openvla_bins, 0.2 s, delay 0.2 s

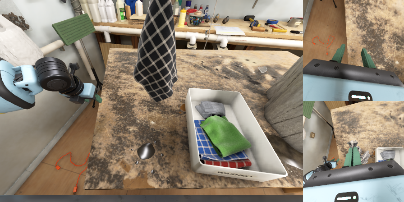R 27 -283 235, -12 6 99, 99 -4 13, 2. L -263 -6 514, 4 32 95, 100 6 -6, 50. Base. Head 0 47. Camera 483, 0 -68 -73

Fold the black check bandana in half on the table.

128 128 127 128 128 127 2 128 128 128 128 128 128 115 128 128 128 128 128
